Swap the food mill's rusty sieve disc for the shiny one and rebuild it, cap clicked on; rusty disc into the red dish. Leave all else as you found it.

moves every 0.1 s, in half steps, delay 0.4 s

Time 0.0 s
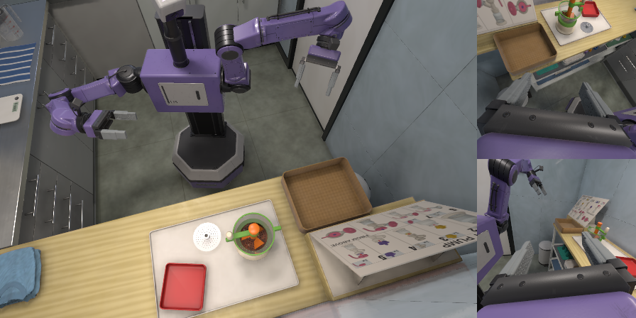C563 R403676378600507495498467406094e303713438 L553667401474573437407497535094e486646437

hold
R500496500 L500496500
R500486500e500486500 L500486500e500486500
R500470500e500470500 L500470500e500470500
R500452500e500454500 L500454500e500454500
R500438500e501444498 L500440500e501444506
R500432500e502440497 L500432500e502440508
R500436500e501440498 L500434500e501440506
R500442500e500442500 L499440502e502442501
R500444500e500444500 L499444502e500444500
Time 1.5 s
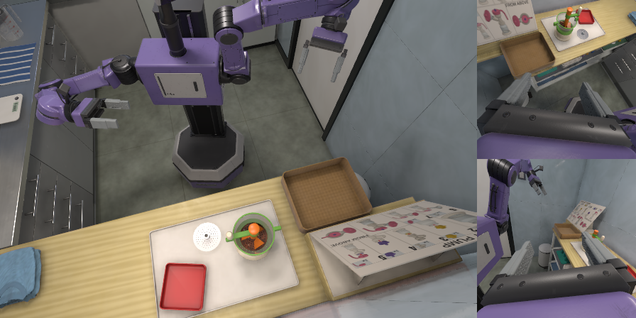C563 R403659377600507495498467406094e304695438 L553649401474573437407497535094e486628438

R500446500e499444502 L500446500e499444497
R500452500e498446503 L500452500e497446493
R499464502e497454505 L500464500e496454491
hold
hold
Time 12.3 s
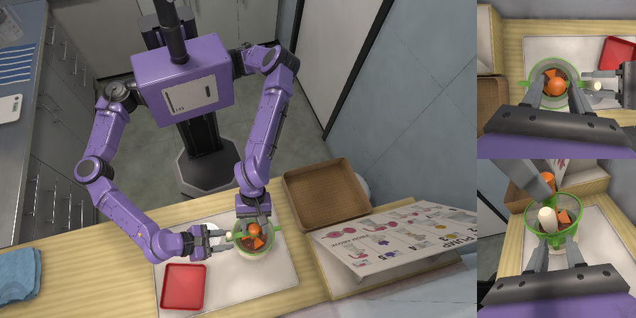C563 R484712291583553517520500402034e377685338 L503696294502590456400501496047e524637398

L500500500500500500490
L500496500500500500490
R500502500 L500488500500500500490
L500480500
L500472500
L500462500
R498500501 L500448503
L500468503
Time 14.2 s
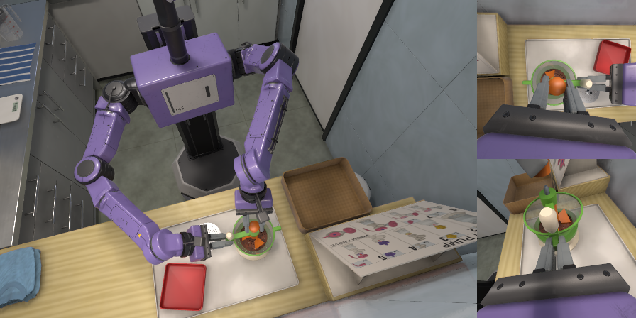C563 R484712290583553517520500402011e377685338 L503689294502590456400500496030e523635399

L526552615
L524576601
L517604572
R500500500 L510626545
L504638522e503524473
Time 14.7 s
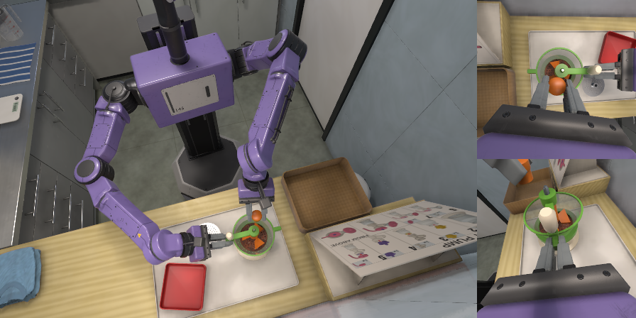C563 R484712290583553517520500402011e377685338 L506692307502589455400501496030e533628412

L501640512e494528460
L500626507e488528457
L501604504e489526461
L500578503e489522468
L500554503e491516477
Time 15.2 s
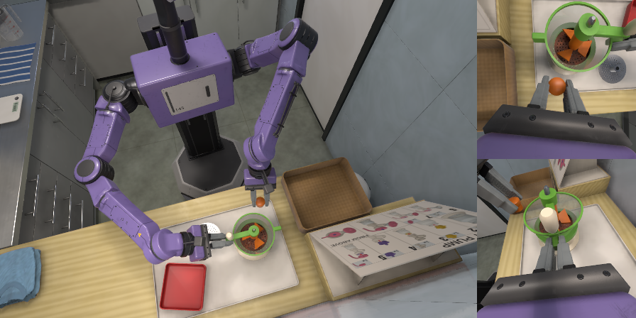C563 R484712291583553517520500402011e377685338 L509714319502590456400501496030e537630412

L498532501e493510487
L500514500e496504495
L500506500
hold
hold
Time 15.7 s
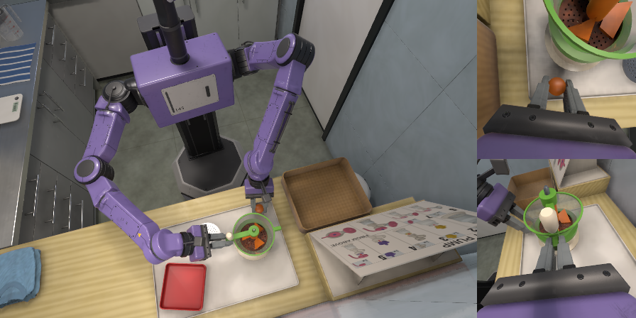C563 R484712290583553517520500402011e377685338 L509733320502590456400500496030e535634406

hold
hold
L500500500500500500514
hold
L500500500
hold
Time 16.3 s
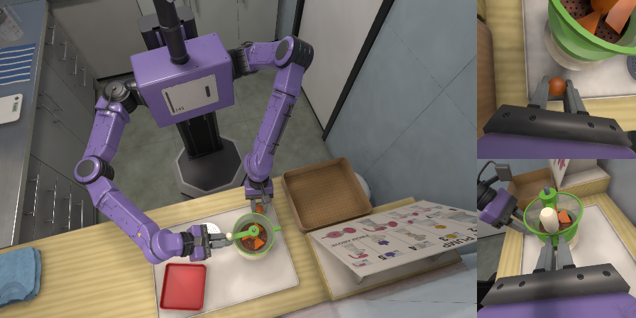C563 R484712291583553517520500402011e377685338 L509734320502589455400500496030e534634406

L500484500498500501500
L500458500496500501500
L499422496487500499500
L499386491474500499500
L496366484462500498500e485436568
L491358477454500498500e471434570
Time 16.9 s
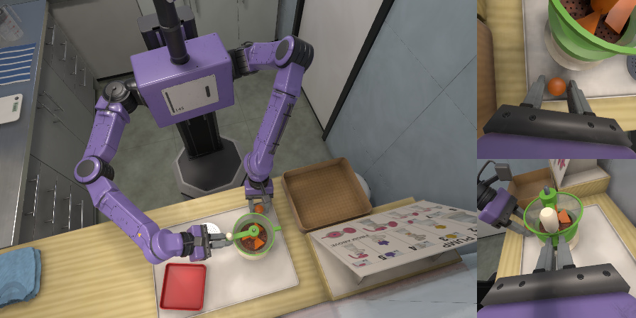C563 R484712290583553517520500402011e377685338 L509732320502589455400500496044e535634407

L480376458452500498500
L465410434452500498500
L460456423459500498500
L465498431470502499500
L481520452481502501500
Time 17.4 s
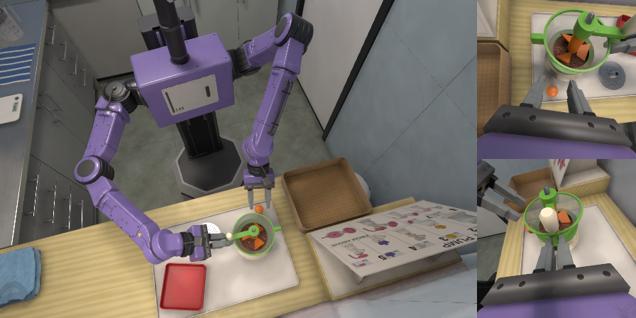C563 R484712291583553517520500402011e377685338 L508707316503576435400500496044e532622419

hold
L500510490494500502500
hold
hold
hold
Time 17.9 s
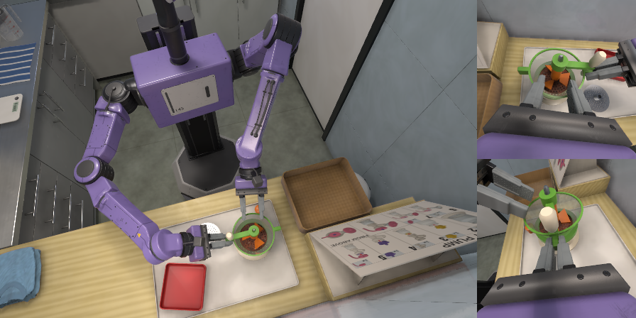C563 R484712290583553517520500402011e377685338 L503704304503561421400500496044e526624413

L499510488500500500496
L501520477
L502530464
L502532459
L501530460
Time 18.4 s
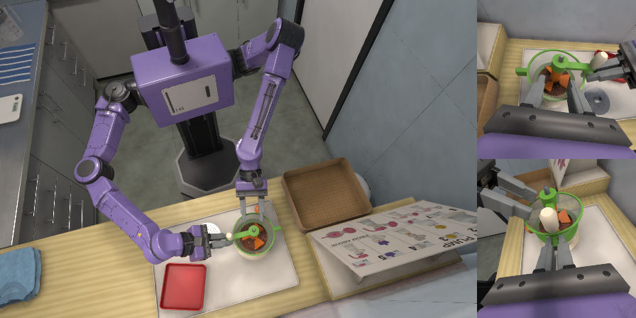C563 R484712291583553517520500402011e377685338 L503705304503560420400500496040e527625412

L501524467
L499516478
hold
hold
hold
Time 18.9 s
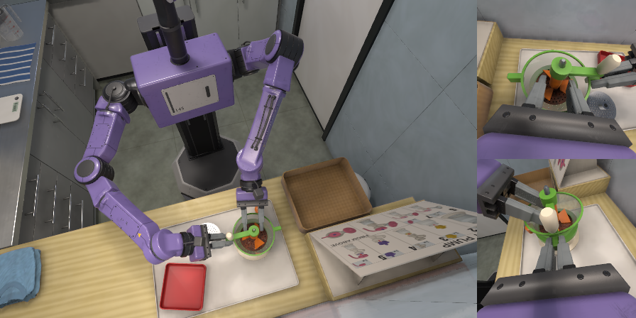C563 R484712290583553517520500402011e377685338 L503711296503560420400500496040e526631405

hold
L500502500500500500460
hold
hold
L500500500
L500486500
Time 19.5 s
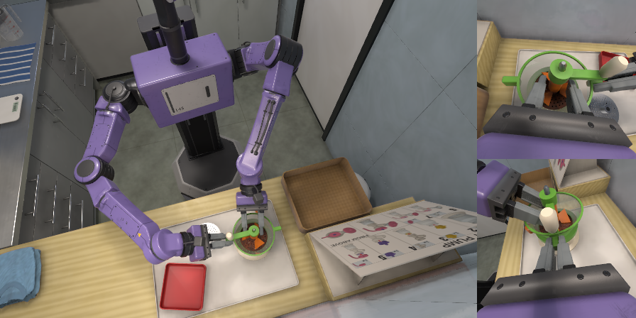C563 R484712290583553517520500402011e377685338 L503712295503560420400500496040e526632404

L500462500e476472515
L500434500e463456527
L500408500e454446538
L500394500e466452542
L500386500
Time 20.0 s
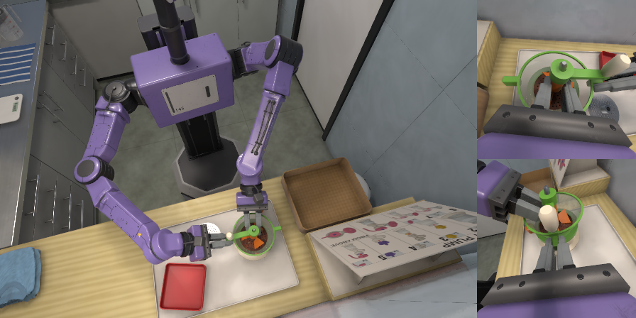C563 R484712290583553517520500402011e377685338 L503710295503560420400500496024e526631404

L500384500
L501380502
L501376509500500500500
L504370516
L514400539
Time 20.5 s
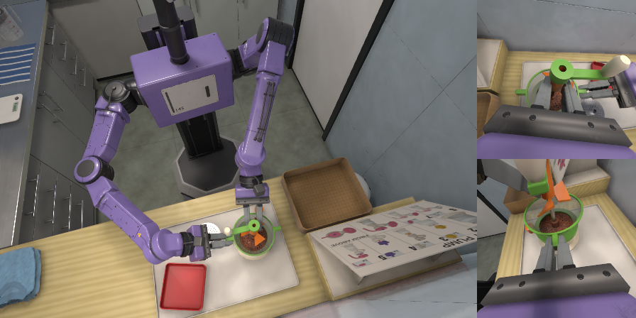C563 R484712290583553517520500402011e377685338 L503690295504560420400500496024e521622412

L525452569
R500486500 L533504594e527472586
R500464500 L539538610e526474595
R501432502 L541552616e543488595
R500404503 L540558617e570512590
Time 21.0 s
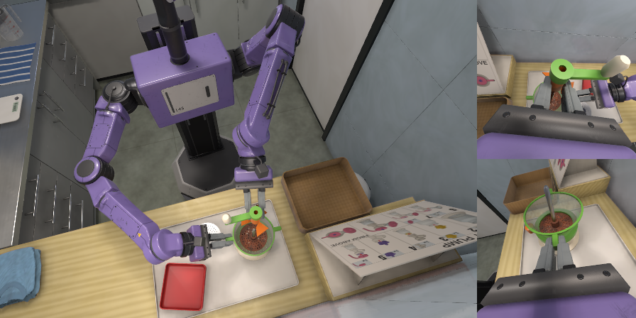C563 R484712290583553517520500402011e377685338 L505669300504560420400500496024e529619422

R501384502 L534554606e585530577
R501376502 L527544586e582540562
R500384500 L520532559e560534543
R500406500 L509518533e535522524
R497434500
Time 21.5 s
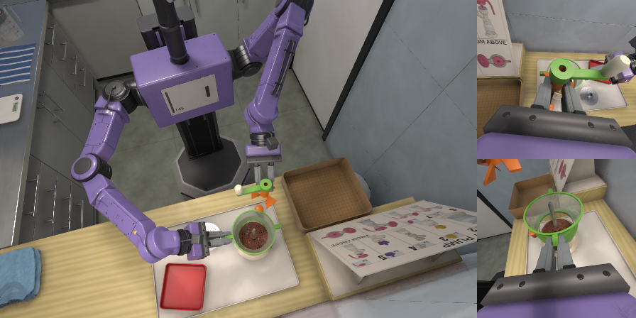C563 R484700290583553517520500402011e378679338 L513677322504560420400500496024e539618440

R499464498
hold
hold
hold
L501500502
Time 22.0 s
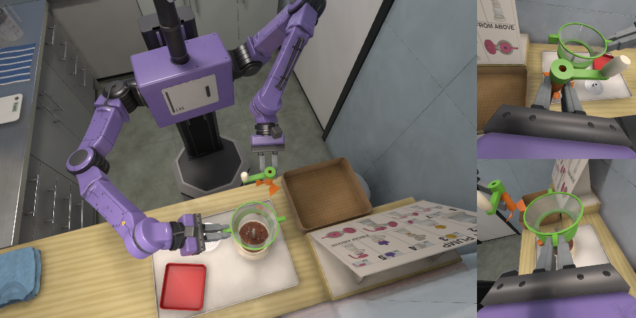C563 R484682291583553517520500402011e380671338 L515681329504560420400500496024e546622446

R498498501
R499492498499510498500
R499486496500520500500
R498482494500532500500
R496482491500542500500
R493488490500546500500
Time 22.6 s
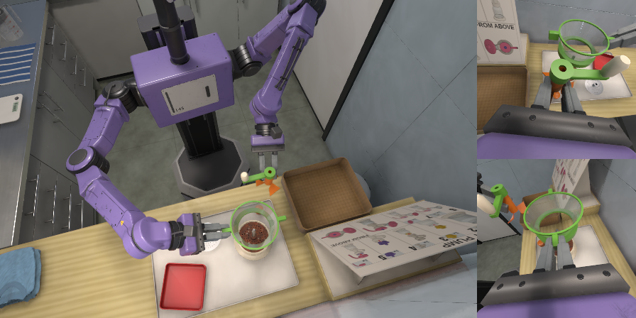C563 R484681290583553516519500402011e380671338 L515682329504560420400500496024e546622446

R489494488500548497500
R486502488500550497500
R483512487500550497500
R482520488500550500500
R482526488500550500500
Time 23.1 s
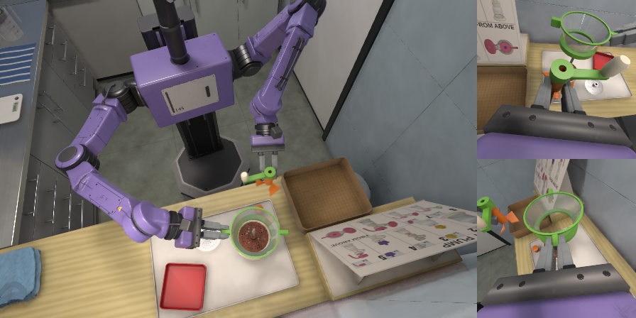C563 R484679288584554493492500400011e371668340 L515682329504560420400500496024e547622446

R480528490502550499500
R477532489502550499500
R475534489502548499500
R475536489500550500500
R473542487499550498500
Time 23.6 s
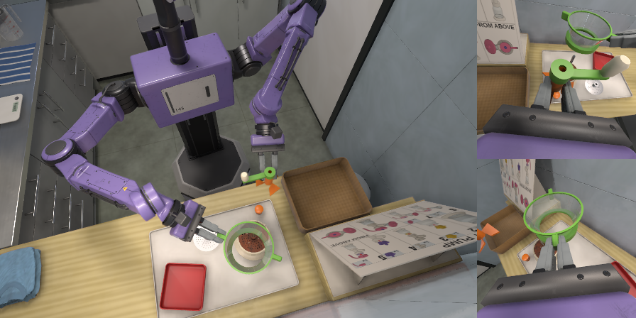C563 R480683286577553464458499409011e364664343 L515682329504560420400500496024e546622446

R475554489499550498500
R475578489499548498500
R477604489499544498500
R481624491499536498500
R487632495499526498500
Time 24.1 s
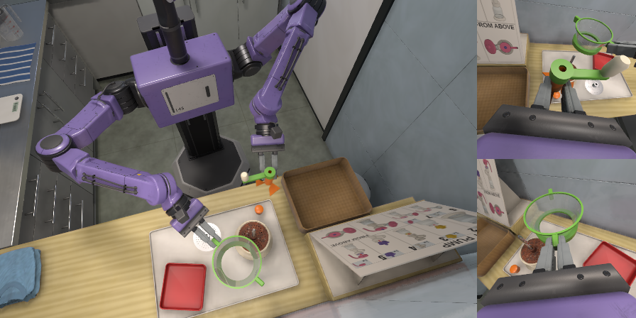C563 R475691283561553441430500428011e363661344 L515682329504560420400500496024e546622446

R492622499500516500500
R496604501
R498578501
R498556501
R498532501
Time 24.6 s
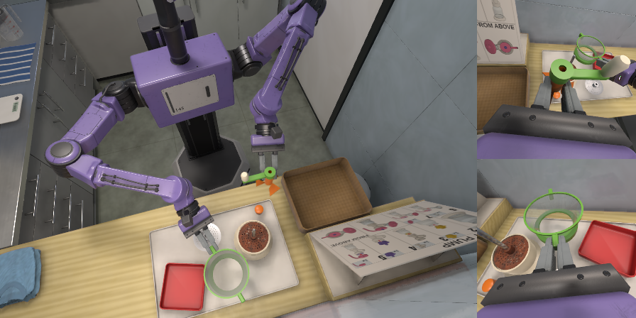C563 R472714282545553428415500447011e367668341 L515682329504560420400500496024e546622446

hold
R500504500
hold
hold
hold
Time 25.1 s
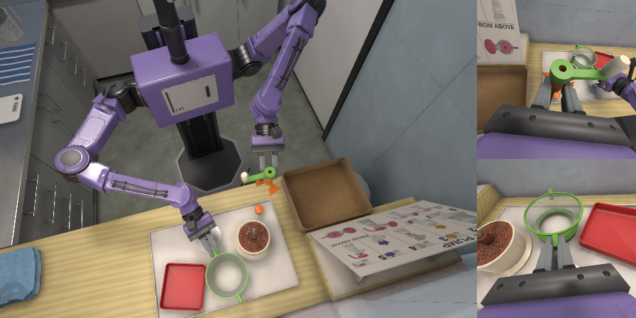C563 R471725282544553428415500448011e368673340 L515682329504560420400500496024e546622446

R501500502500500500531
hold
hold
R500500500
R500488500
R500468500502498499500
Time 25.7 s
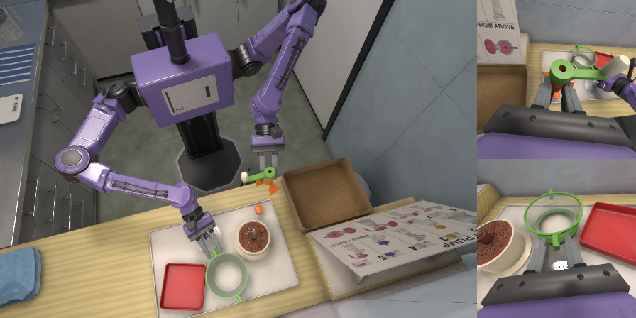C563 R471725282544553427415500448042e369673340 L515682329504560420400500496024e546622446

R505450504505492504500
R516444508513482508500
R529448516518474514500
R542456521522468516500
R553462529523466518500
R559468531522464521500
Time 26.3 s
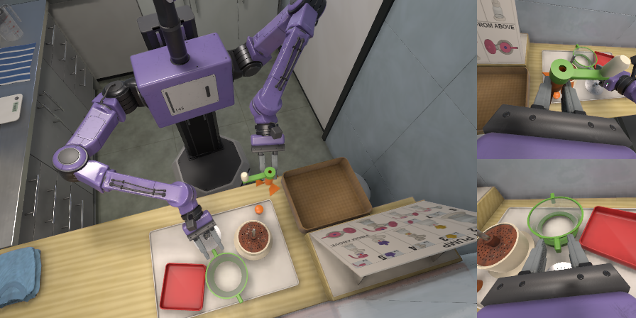C563 R472721282545554429416500446042e368671340 L515682329504560420400500496024e546622446

R564470535522464521500
R567474535521464522500
R568476537521464522500
R568480537519464523500
R564482535516464523500
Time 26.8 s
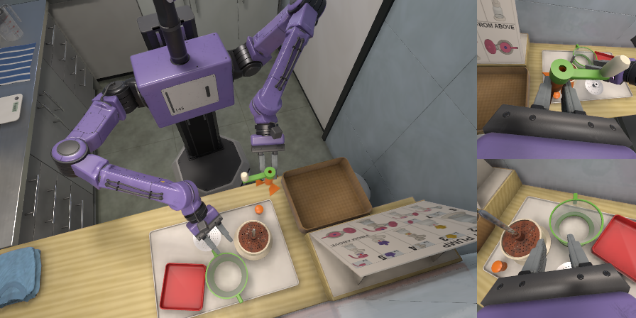C563 R482712287551571451431499428042e375661341 L515681329504560420400500496024e546622446

R559488534515464524500
R549500527512468521500
R534518517509476516500
R520526508505484511500
hold
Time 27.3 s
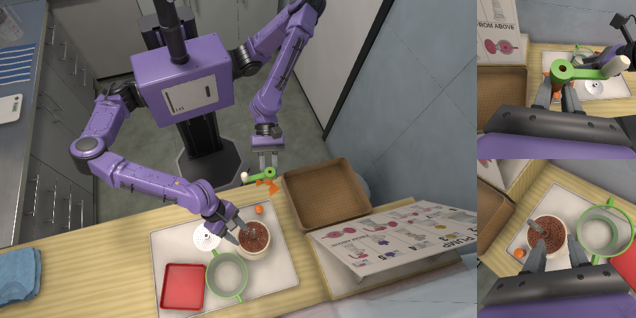C563 R494708293548583471449500414042e388659340 L515682329504560420400500496024e546622446

hold
hold
hold
R509518496
R517534493
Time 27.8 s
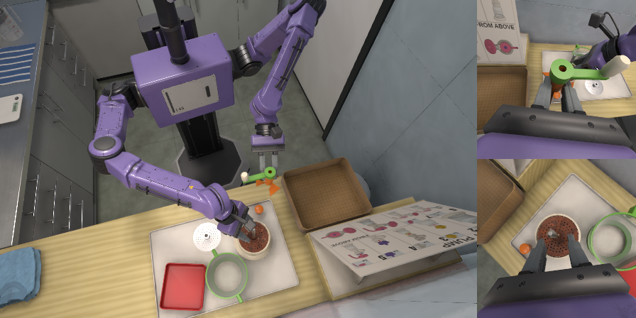C563 R500711296543588482461500408042e399661341 L515682329504560420400500496024e546622446

R523546491
R522544489
R515534494
hold
hold
hold
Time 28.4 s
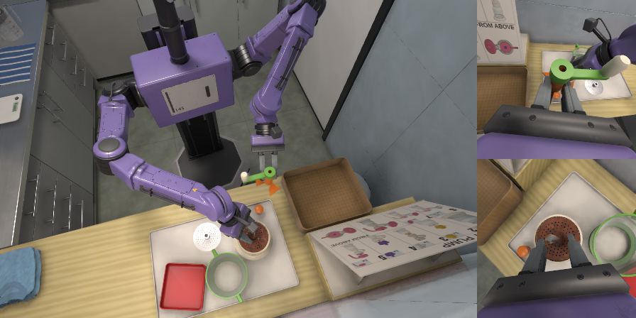C563 R502716295543588482461500408042e403664341 L515682329504560420400500496024e546622446

hold
R500500500500500500460
R500498500500500500460
R500498500500500500479
hold
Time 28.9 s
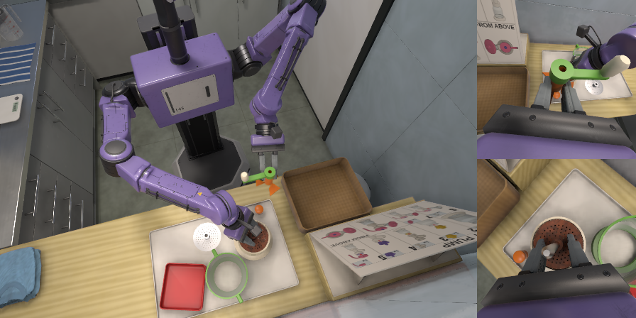C563 R504719294543588482461500408042e405666341 L515681329504560420400500496024e546622446

R500484500
R500460500
R500426500
R498394501
R498372501
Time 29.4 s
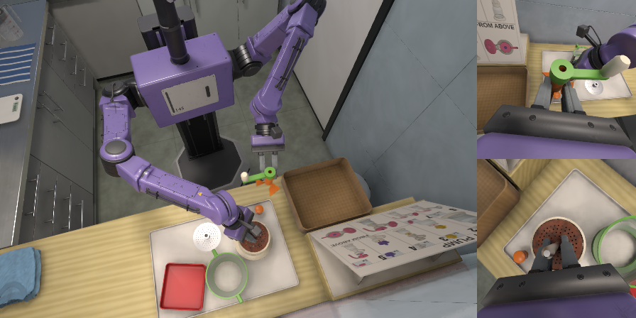C563 R504719294543588482461500408021e405665341 L515682329504560420400500496024e546622446

R498362501500502500500
R496360498500504500500
R488360494500508500500
R466380480500512500500
R435416461500514500500
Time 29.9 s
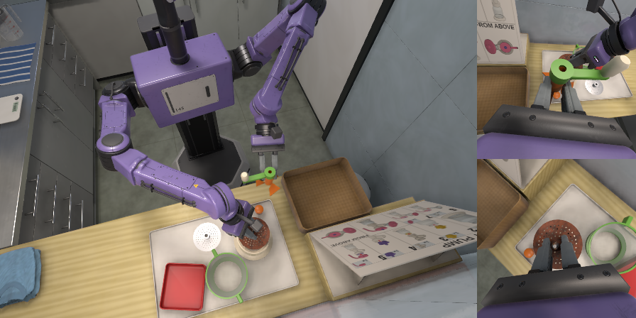C563 R504699294543588482461500408021e406657344 L515682329504560420400500496024e546622446

R406456442500516500500
R387484428500514500500
R379498424500514500500
R378502425500514500500
R377504428500514500500
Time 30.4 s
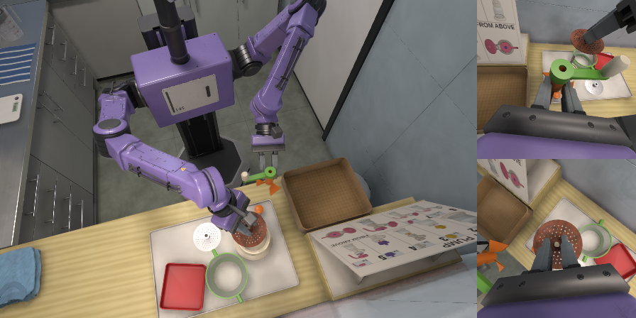C563 R496678289542588478454500411021e405648347 L515681329503560420400500496024e547622446

R377504428500514500500
R377504425500514500500
R376504424500514500500
R385518430500514503500
R401540441500514503500
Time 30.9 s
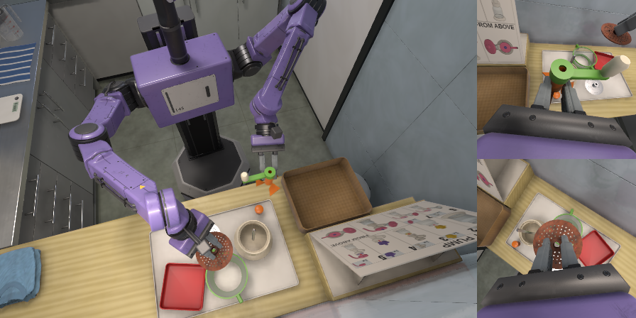C563 R472678274540588474446500416021e390649344 L515681329503560420400500496024e547622446

R424572456498516501500
R451604469500516500500
R470626482500516500500
R485636489500514500500
R492640496500514500500
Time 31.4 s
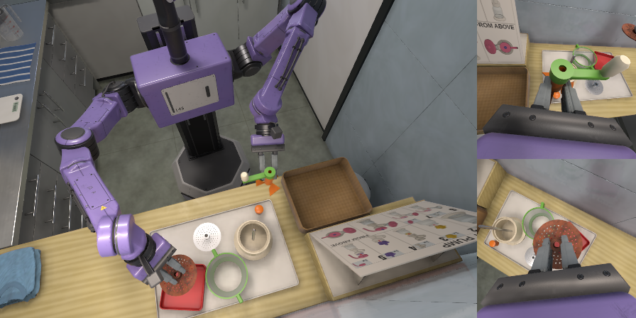C563 R450683261537588471438500422021e380652343 L515681329504560420400500496024e547622446

R496638498500514500500
R497626500500512500500
R497604500
R498572501500506500500
hold
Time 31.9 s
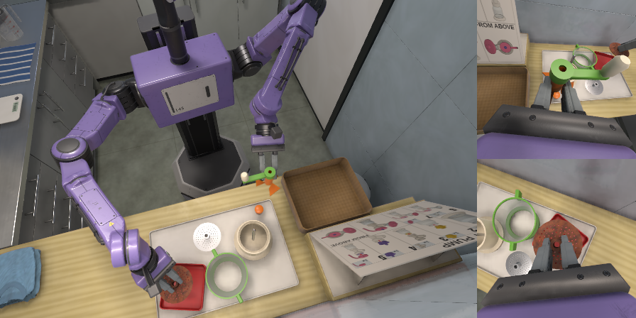C563 R446710258533588467430500429021e373663341 L515682329504560420400500496024e547622446

hold
hold
R500500500
hold
R500504500
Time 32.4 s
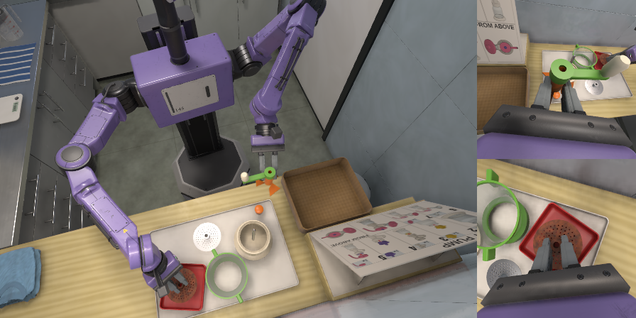C563 R446724258532588466427500432021e372668340 L515682329504560420400500496024e546622446

R502520499
R502538499
R502546499
R502542499
R502528499
R500514500
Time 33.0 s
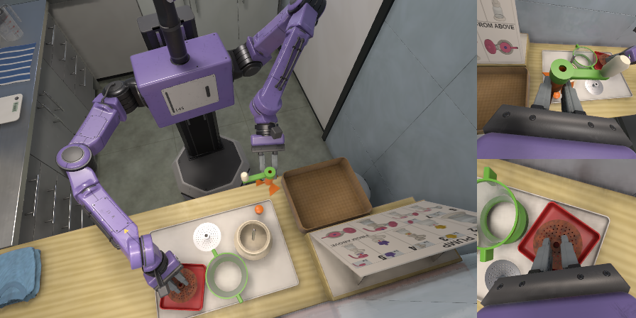C563 R446727258532588466427500432021e373669339 L515681329504560420400500496024e546622446

hold
hold
R500500500500500500521
hold
hold
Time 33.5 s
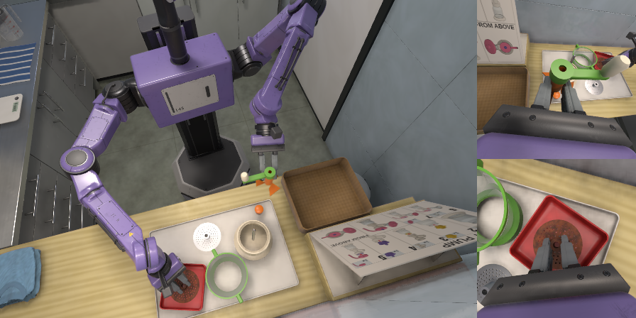C563 R446732258532588466427500432021e373672339 L515681329504560420400500496024e546622446

hold
R498496501
R500476503500498500500
R501454509
R516442536500494500500
R530444569500492500500
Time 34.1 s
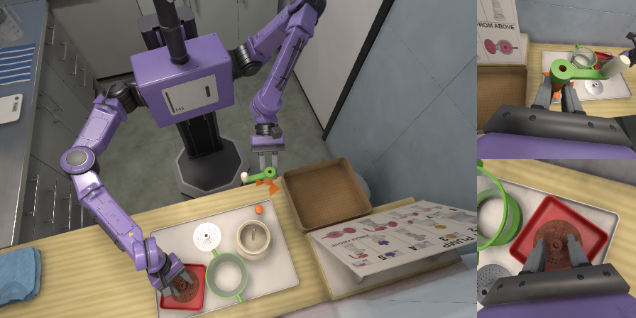C563 R446733258532588466427500432042e373672339 L515682329504560420400500496024e546622446

R541458598500490500500
R546474615500490500500
R548486621500490500500
R550496624500490500500
R550502621502490499500
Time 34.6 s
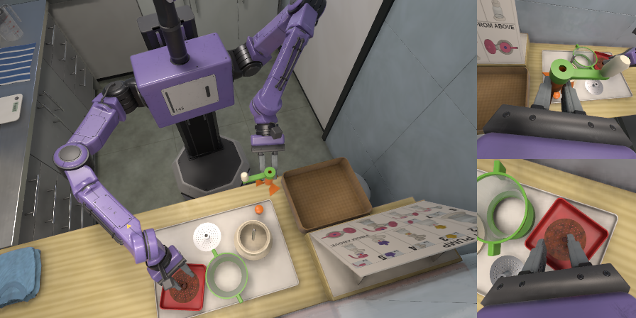C563 R449724264533588466429500430042e371668340 L515682329504560420400500496024e546622446

R550508617502490499500
R537520589503492500500
R523528560
R512526531
R505518514500498500500
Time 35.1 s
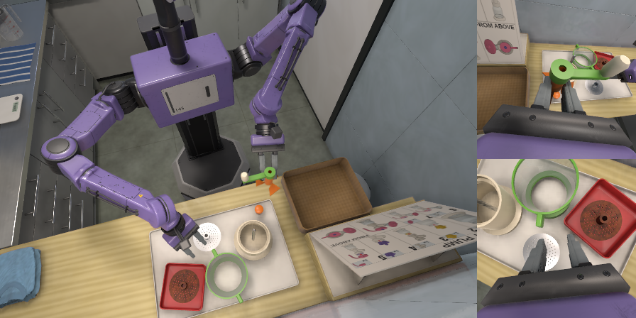C563 R459722290536588468434500425042e365662343 L515682329504560420400500496024e546622446

hold
hold
hold
R500516497
R500530497502500499500
